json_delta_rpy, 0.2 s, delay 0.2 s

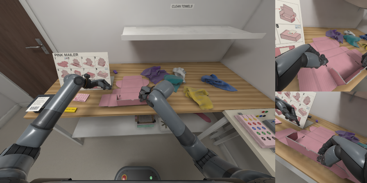R 517 -23 92, -5 34 -94, 99 15 0, 0, tips 17 38 123, 24 52 125, 6 51 124, -13 50 120. L 584 195 106, -21 -69 -69, -98 12 17, 0, tips 39 -61 103, 25 -44 65, 6 -40 65, -18 -108 121. Base. Head 0 46. Camera 131 0 563, 70 0 -72, 0 -100 0

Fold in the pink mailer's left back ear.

{"right": {"position": {"x": 0.0, "y": -0.6, "z": 6.6}, "ring": {"ring_x": 0.0, "ring_y": -1.0, "ring_z": -0.1}}, "left": {"position": {"x": 3.0, "y": -9.4, "z": -22.8}}}
